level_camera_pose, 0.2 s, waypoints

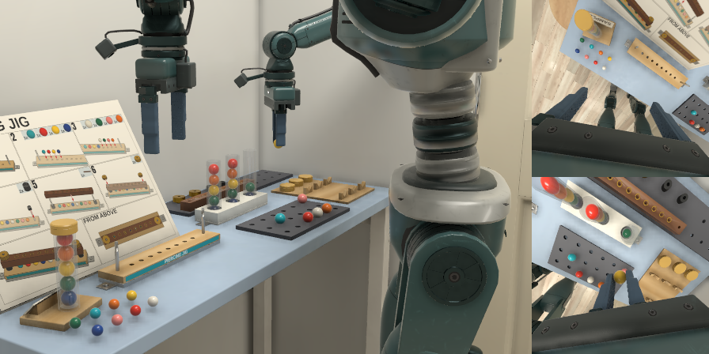R 30 272 1536, 1 100 -1, -20 1 98, 20. L -150 181 1029, 0 100 0, 20 0 98, 110. Base. Camera 431, 0 23 97, 100 0 0
R508568634501600499480501598020 L463545507500600500520500598110 B500500500

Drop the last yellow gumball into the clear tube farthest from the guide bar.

R497565637501600499480501598017
